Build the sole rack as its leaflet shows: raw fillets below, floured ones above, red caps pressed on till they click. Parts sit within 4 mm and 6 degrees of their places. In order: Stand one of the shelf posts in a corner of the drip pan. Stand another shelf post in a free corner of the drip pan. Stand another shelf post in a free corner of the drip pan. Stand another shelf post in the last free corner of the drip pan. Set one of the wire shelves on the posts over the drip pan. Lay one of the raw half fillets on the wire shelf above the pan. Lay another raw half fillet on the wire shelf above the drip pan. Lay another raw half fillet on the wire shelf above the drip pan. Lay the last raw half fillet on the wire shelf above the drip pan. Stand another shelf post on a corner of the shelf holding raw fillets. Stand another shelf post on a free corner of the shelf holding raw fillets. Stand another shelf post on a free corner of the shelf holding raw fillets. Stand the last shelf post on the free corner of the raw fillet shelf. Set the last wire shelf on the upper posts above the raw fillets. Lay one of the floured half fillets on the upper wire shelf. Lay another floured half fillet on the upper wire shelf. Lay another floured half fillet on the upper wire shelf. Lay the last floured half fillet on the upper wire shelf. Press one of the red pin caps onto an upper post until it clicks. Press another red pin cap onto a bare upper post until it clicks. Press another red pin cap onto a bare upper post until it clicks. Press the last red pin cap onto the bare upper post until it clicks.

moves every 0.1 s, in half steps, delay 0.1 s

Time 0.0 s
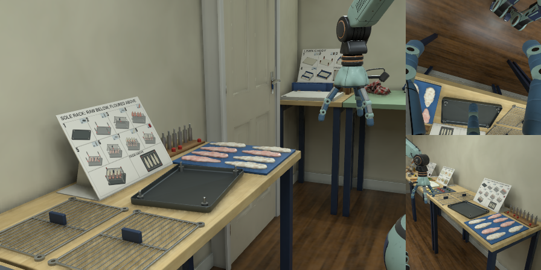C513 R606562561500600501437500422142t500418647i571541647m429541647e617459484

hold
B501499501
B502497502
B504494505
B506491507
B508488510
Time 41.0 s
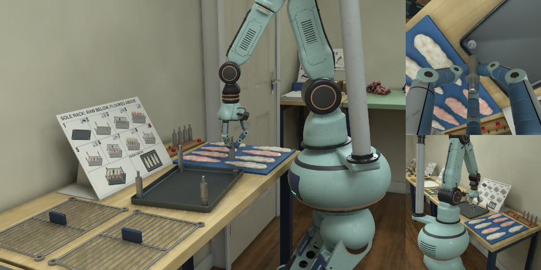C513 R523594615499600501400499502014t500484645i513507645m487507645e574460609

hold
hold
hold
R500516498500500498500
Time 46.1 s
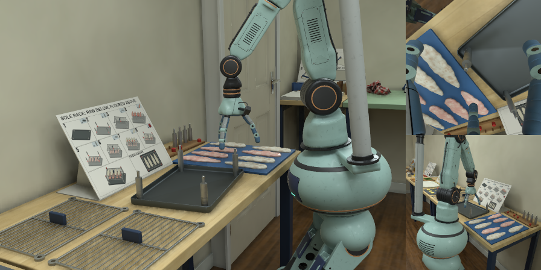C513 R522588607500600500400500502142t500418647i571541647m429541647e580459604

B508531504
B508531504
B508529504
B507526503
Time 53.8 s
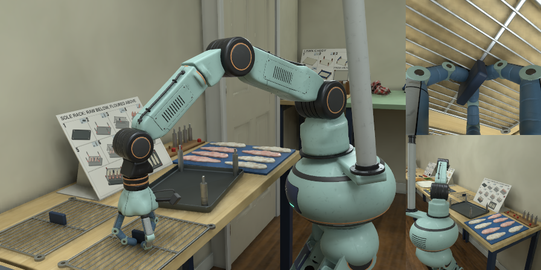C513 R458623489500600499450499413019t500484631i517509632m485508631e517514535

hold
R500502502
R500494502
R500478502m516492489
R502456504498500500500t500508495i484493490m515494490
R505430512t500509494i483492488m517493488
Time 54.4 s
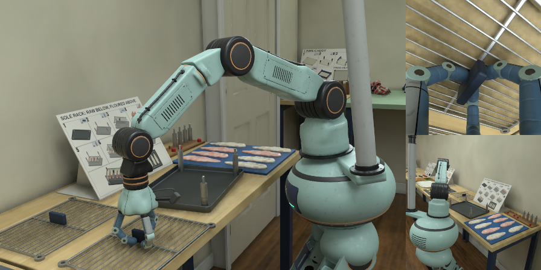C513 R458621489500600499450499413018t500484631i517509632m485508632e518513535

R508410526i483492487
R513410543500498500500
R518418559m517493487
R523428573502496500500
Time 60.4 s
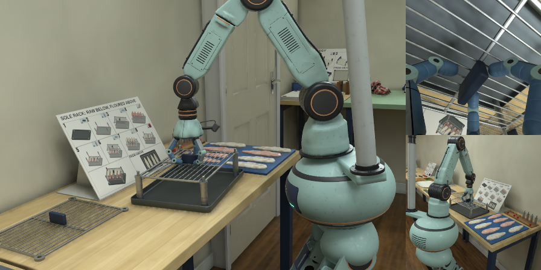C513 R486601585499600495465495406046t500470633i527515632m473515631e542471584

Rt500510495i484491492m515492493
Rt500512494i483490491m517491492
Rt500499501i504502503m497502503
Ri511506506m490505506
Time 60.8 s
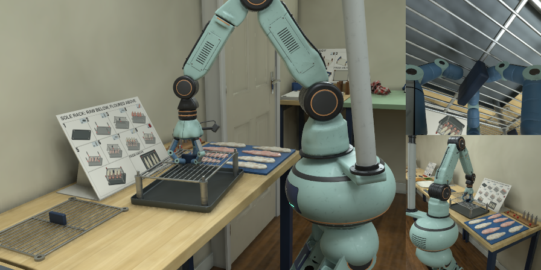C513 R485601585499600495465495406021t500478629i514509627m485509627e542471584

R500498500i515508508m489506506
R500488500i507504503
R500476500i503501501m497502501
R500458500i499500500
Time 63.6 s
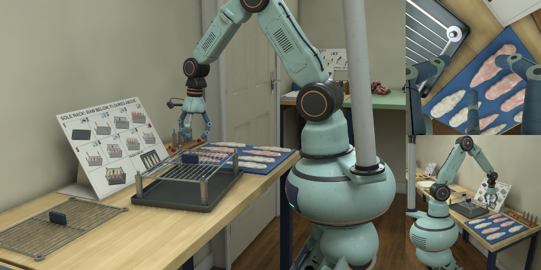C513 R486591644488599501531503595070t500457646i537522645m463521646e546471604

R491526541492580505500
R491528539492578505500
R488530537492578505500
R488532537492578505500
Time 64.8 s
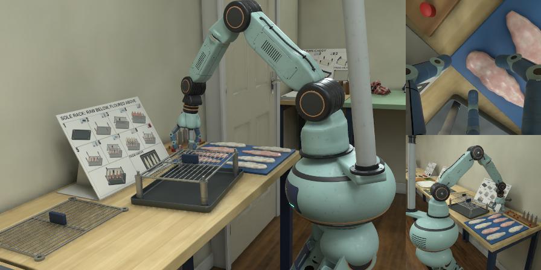C513 R480609665483598504595517475070t500457646i537522645m463521646e535485619

R500500500500500500500
R502500500
R506508500500502500500
R510518497
R508528497
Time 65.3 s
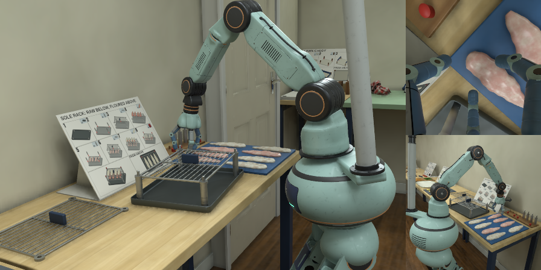C513 R480610665483598504595518474070t500457646i537522645m463521646e535485619

R502534500
R500530500
R500520500t500504496i495497493m505497493
R500512500t500509492i489494488m511494487
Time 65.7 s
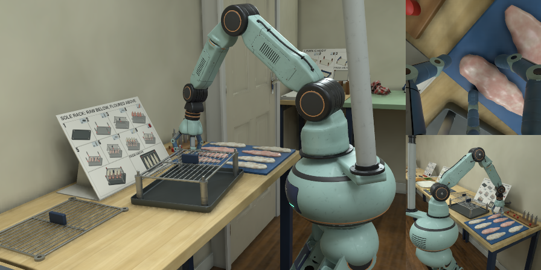C513 R481616664483598504595517474070t500457646i537522645m463521645e533488621

R498512500t500512488i489494489
R498506500t500511491i491495493m510495493
R500504500i501502502m500502502
R500504500t500504498
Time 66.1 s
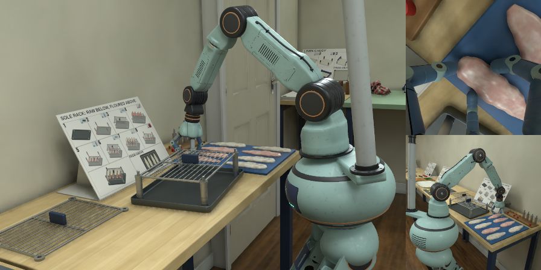C513 R481618664483598504595517474051t500469634i531516635m468516635e532489622

R498504500t500503499m499503503
R498506500t500503500
R500508500t500503500
Rt500504500
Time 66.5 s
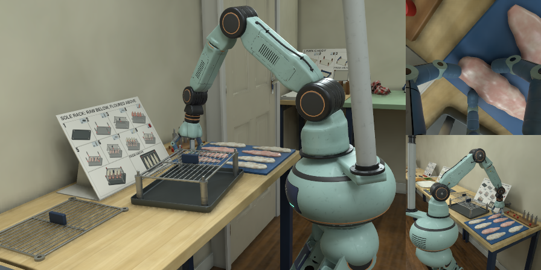C513 R481618665483598504595517474050t500474632i531518637m468517637e532490622

hold
Rt500504500
Rt500505499i496498499m504499499
Rt500505498i494497498m507497498
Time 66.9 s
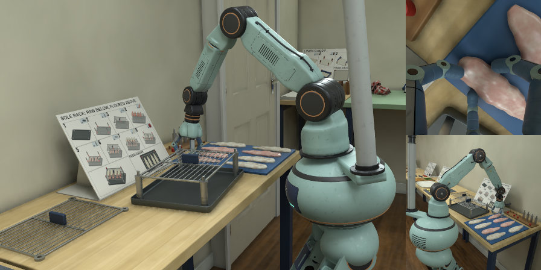C513 R481618665483599504595517474047t500478633i531518637m468517637e532490622

R500506500
R500488500
R500466496500496500500t500501500m506499499
R505440482500476500500i493498498m506499498
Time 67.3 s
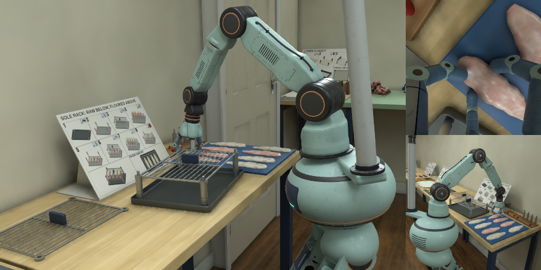C513 R481618665483599504595517474042t500483631i531516636m469515637e532489622

R512426463500452500500t500501500i492498498m507498498
R515436451500436500500t500502499i492497497m508498497
R516452445500426500500i491497497m509497497
R516464443498422500500
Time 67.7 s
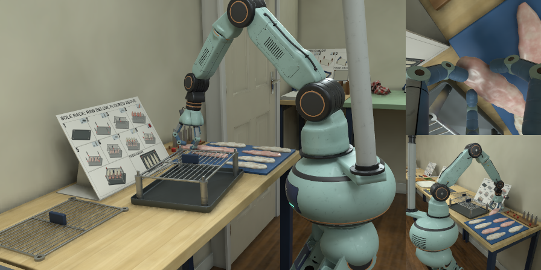C513 R483604658483598500598517504040t500484630i531515637m469515637e539480615

R516468443498422500500
R518472443498424500500
R518476443498424500500
R516480441498422500500
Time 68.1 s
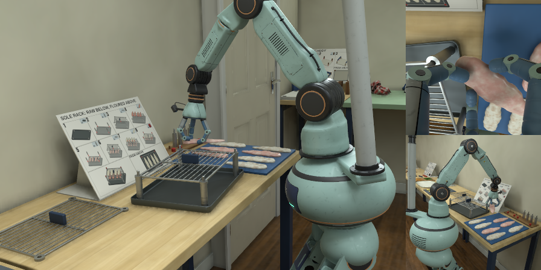C513 R487597645485598490580518558039t500485630i531514636m470514637e544474609

R516484441500422498500
R516486441500422500500
R516488441498424500500
R518488441498424500500
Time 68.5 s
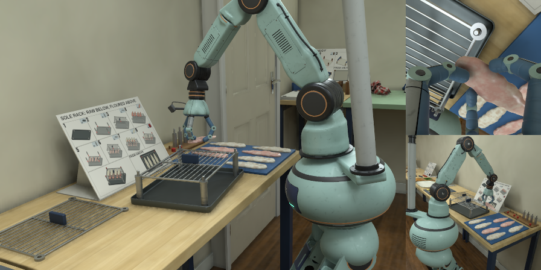C513 R491593632494599484534517592039t500485630i531514636m470514637e546471603

R518490439500424500500
R518492439500424498500
R518494439500424498500
R516496439498424500500
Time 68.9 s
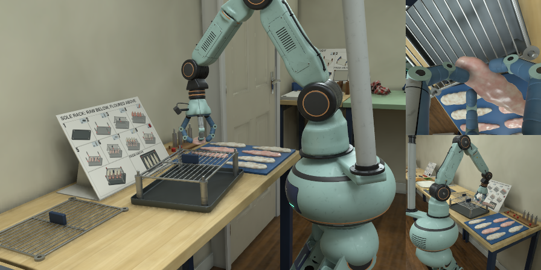C513 R495591618504599483477517596039t500485630i531514636m470514637e548469597

R518498437498424500500
R518498437500424500500
R518498437500424500500
R518498439500426500500
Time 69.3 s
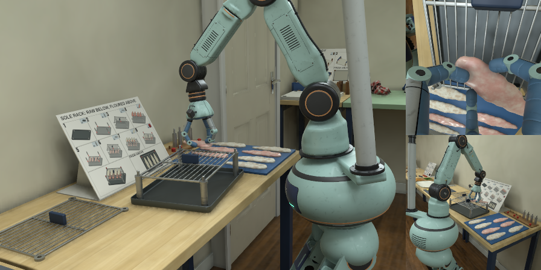C513 R499590605512599488429517568039t500485630i531514636m470514637e550467590

R516500445498432500500
R513500457498448498500
R508500471500466498500
R503500486500484500500
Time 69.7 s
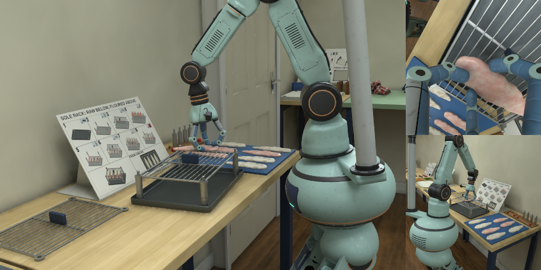C513 R502590593517598495405517526039t500485630i531514636m470514637e552465585

R502500496
R500500500498500500500
hold
hold
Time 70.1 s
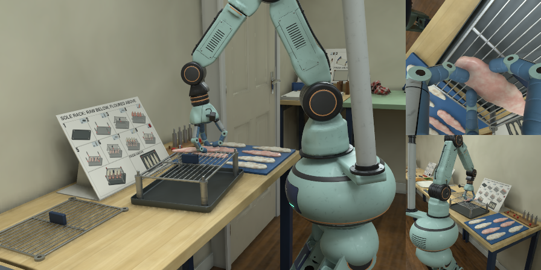C513 R503590591517598496403517519039t500485630i531514636m470514637e553465584

R500518502504502506500
R498538504507504512500
R498540504505502510500
R500532502
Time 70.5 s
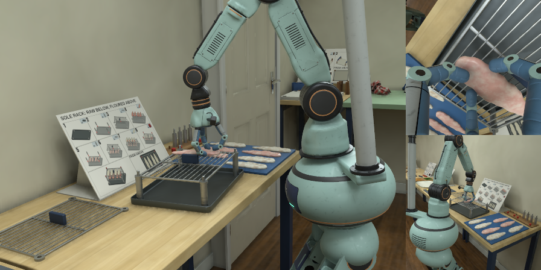C513 R503594591513599498403513520039t500485630i531514636m470514637e551466584

R500518500502500502500t500496503i494500499m506500499
R500504500t500485509i499503502m500503502
R500496500t500479510i503505504m497505504
R500492500t500479508i503506504m496506503
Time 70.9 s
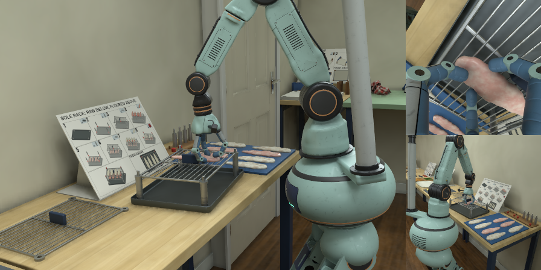C513 R503599592511599500403511520041t500482632i531514637m470514637e549467585

R500490500t500479506i503506503m496505503
R500488502t500487503m498502501
R498488502t500498501i501504501
Rt500502501i499503501
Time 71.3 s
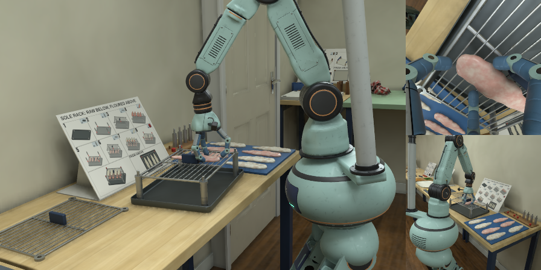C513 R503596592511599500403511520066t500457641i535519641m466520641e551466584

Rt500505500
R500500500t500503499
R500498500i498502500
R500482500i497502499
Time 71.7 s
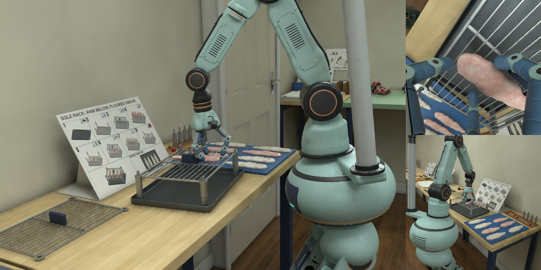C513 R503596592511599500403511520064t500461641i536520642m466520641e551466584

R500462506t500496503i500503502m498501503
R504446536498504498500t500496504i500503503
R511446571498506498500i502500503
R517468601498506498500i501498501
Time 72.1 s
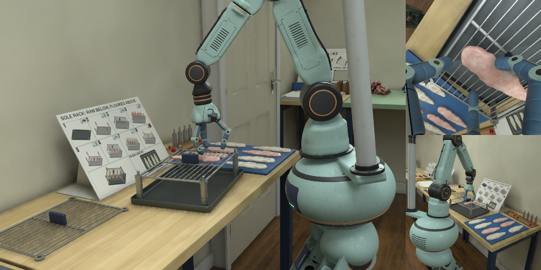C513 R503588595511599499403511521068t500458643i535523644m464521643e557464584

R518498617500508498500
R518520621500510496500
R518534621500508496500
R518542619500508496500
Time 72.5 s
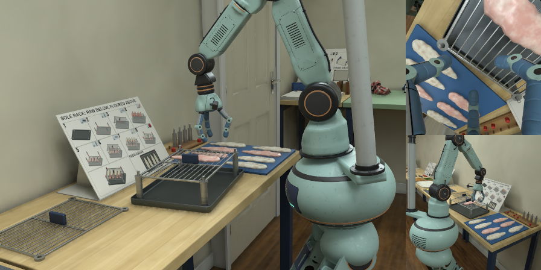C513 R507586619513599497405513527068t500457644i536521645m464521644e556464591

R518548619500508498500
R518552615500508498500
R518556615502508498500
R517558609502508498500
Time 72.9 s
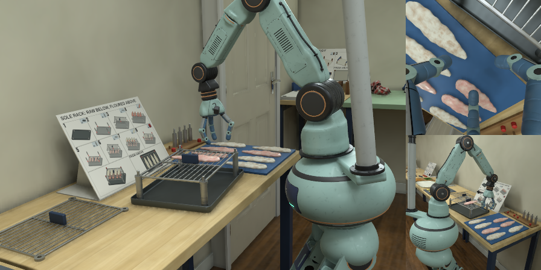C513 R511596644514599494407515533068t500458644i536521645m464521644e547471606

R515558601502508496500
R511546577502506498500
R507530552
R506516524502502500500
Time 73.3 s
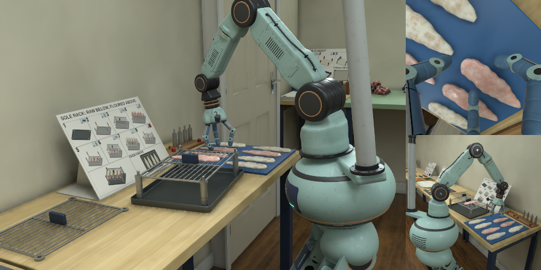C513 R514607666516598492409518538068t500458644i536521645m464521644e542482622

hold
R500502500
hold
R500502500
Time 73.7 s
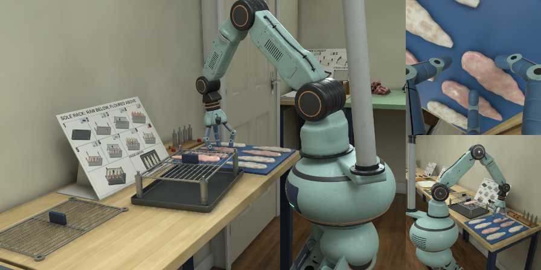C513 R514609669516598493409517539068t500458644i536521645m464521644e541484625

R500510502
R498518506
R498528504
R498534502
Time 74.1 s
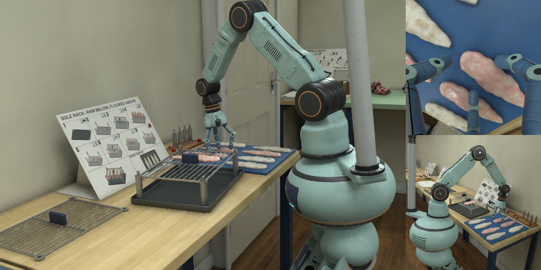C513 R514612669516598493409517539068t500458644i536521645m464521644e541485626

R500528500
R500518500t500504496i495497493m505497493
R500512500t500509493i490494488m511494489
R502510500t500512489i490494489m510494490
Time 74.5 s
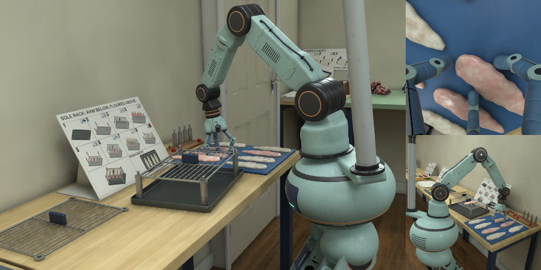C513 R514617669516598493409517539062t500460642i533519641m467519641e539488628

R500506500t500511492i495497497m505497497
R500504500i500502503m499502502
R500504500
R502504500t500500501i498501499m502501499
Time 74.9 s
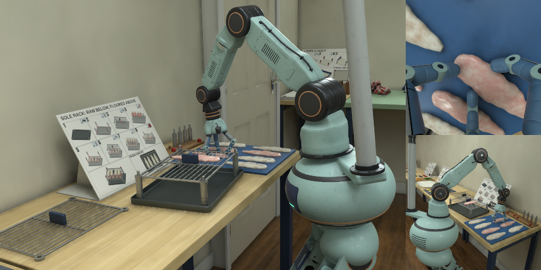C513 R514618669516599493409517539050t500472633i531516637m469517637e538489629

R502506500t500494506i494498497m506498497
R502508500i493497497m507497497
hold
Rt500496504i492497497m508497497
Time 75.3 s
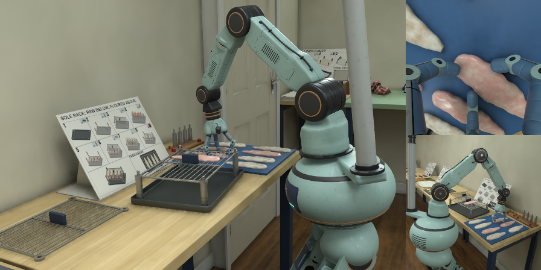C513 R514618669516598493409517539050t500471635i532516636m469516636e538489629

Ri491497497m509497497
Rt500497503i490496496
R502506500t500498503i489496496m510496496
R502490500
R502466496
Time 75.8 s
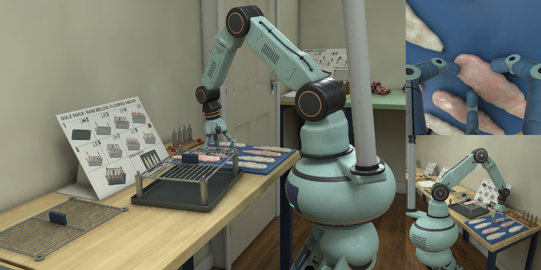C513 R515618669517598493410518539050t500471635i531516636m469515636e538489629

R498434476500498502500
R495412452500494500500
R491416424500492500500
R490428402500492500500
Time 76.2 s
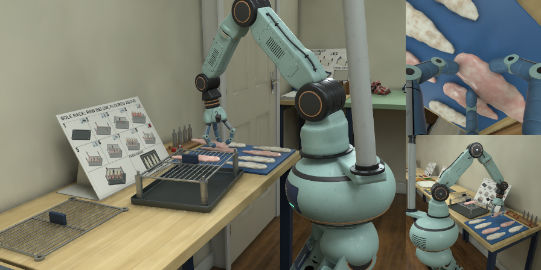C513 R514603662516599494408517536049t500469638i531514636m469514636e542481621

R487446393498492500500
R486458385498490498500
R486470379498490498500
R486480379498490500500
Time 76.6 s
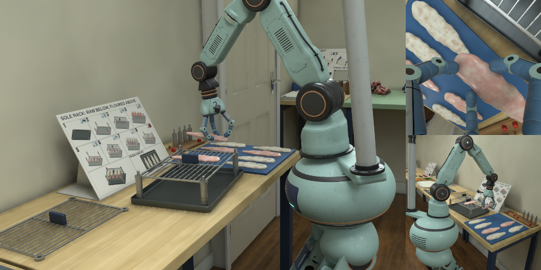C513 R511592638517598495406517530049t500469638i531514636m469514636e549470604

R486488383498490500500
R487494389498490500500
R490500414
R494502444498496500500
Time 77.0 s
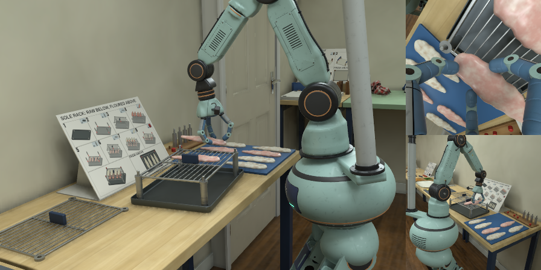C513 R508590614517599497404517523049t500469638i531514636m469514636e554465592

R496500472
hold
hold
hold
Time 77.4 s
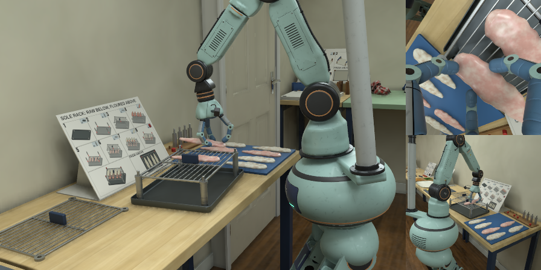C513 R508590609517599496404517522049t500469638i531514636m469514636e554465589

R498516498499502486500
R496532496498502474500
R496538496499502480500
R498532498t500501500
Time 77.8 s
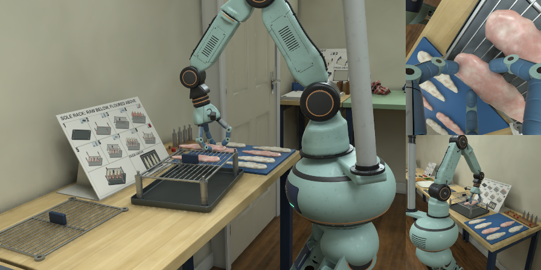C513 R507594608528596495407528523049t500469638i531514636m469514636e547468591

R502518500t500498501i493499499m507500499
R504502502t500495502i499503502m501503503
R502494502t500491503i503505504m497505505
R500492502t500494502i503505504m497505504
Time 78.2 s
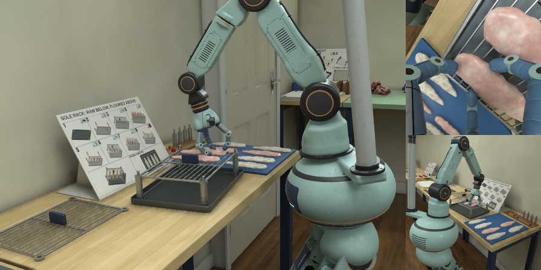C513 R508597608529596495407529523053t500466639i531516638m469516638e543471592

R500488502i503503503m497504503
R500484500m499501501
R500488500
hold
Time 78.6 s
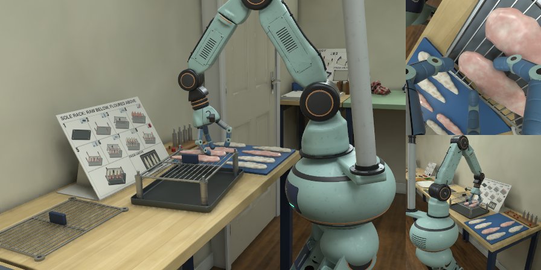C513 R508595608529596495407529523062t500462641i534520641m466520641e545470592

Rt500499500
hold
R500498500
R500482500
R506464504t500496505i503502505m497502505
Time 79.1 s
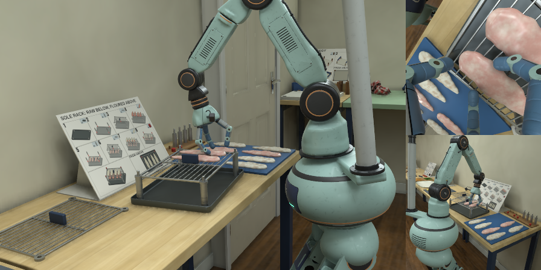C513 R508594608529596495407529523062t500461641i534520641m466519641e545469592

R534464530502508502500
R566474558502516504500
R583490577502520504500i500500501m499500501
R590506582502522504500
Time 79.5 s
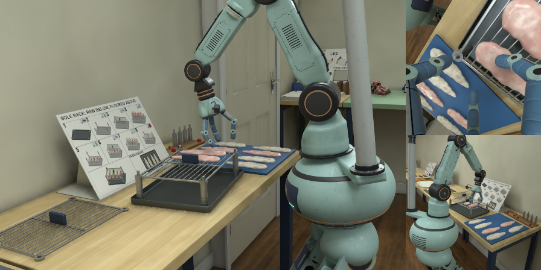C513 R515587615527596494408527529070t500457645i537522646m463521646e554465592

R592518582504524504500
R590528582504524506500
R588536582504524506500
R587540580504522504500
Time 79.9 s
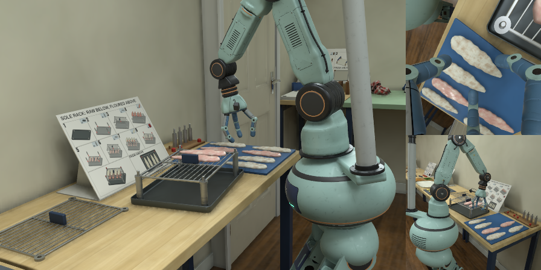C513 R534591633521597491414523545070t500457646i537522646m463521646e561463597

R587546580502522502500
R585550579502524504500
R581550577502524504500
R577548571502520502500
